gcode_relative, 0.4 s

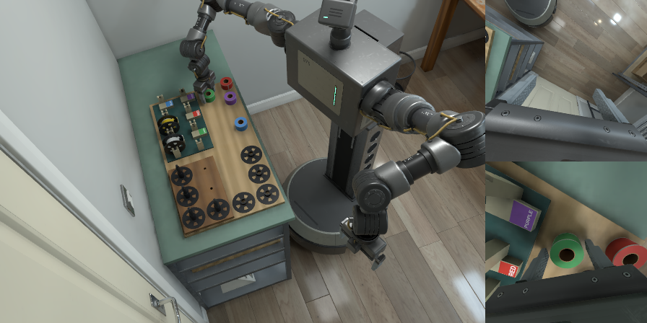R 311 -545 42, 0 0 -100, -93 -36 0, 71. L 439 490 365, 0 0 -100, 0 100 0, 110. Base. Camera 834 691 1500, -24 -48 -84, -79 60 -12

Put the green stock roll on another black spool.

T1 G91 G1 X-0.1 Y0.3 Z-1.5 A0.0 B0.0 C0.0 S51.6
